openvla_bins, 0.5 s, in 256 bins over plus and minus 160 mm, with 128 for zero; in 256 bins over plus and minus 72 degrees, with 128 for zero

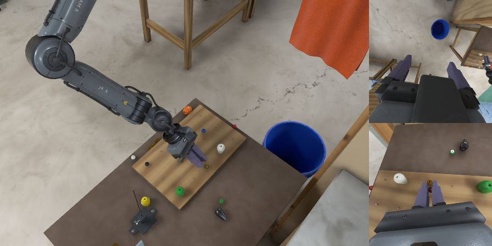R 53 126 1114, 63 66 41, -46 74 -49, 13. L 630 -536 889, 0 55 84, -68 62 -40, 94. Base. Camera 1040, 0 -55 -84

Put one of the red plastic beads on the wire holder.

91 123 60 128 132 134 23 128 128 128 128 128 128 255 128 128 128
